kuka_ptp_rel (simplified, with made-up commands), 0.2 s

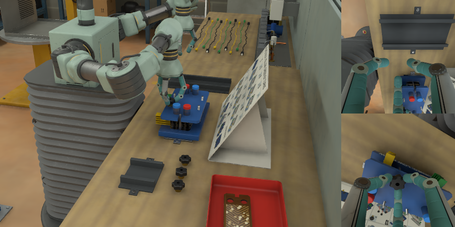R joints 99 41 -76 122 -124 132 130, 399 -177 106, 3 -4 -100, 9 100 -3, 27, tips 0 -22 146, 18 10 146, -20 11 145. L joints 107 39 -72 120 -114 136 67, 369 164 175, 0 -1 -100, 86 51 0, 43, tips 0 29 147, 26 -15 146, -25 -15 146. Torso joints 247. Base. Camera 688 -1395 692, -20 87 -46, 97 23 1

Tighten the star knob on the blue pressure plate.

R: PTP_REL {A1 0.55, A2 -0.14, A3 -0.03, A4 -0.16, A5 0.28, A6 0.22, A7 -0.64}
R: GRIP(12.9)
R: SET_thumb({thumb_x 0.0, thumb_y -22.6, thumb_z 14.3})
R: SET_index({index_x 26.0, index_y 14.6, index_z 25.3})
R: SET_middle({middle_x -25.6, middle_y 16.0, middle_z 23.6})
L: GRIP(43.6)
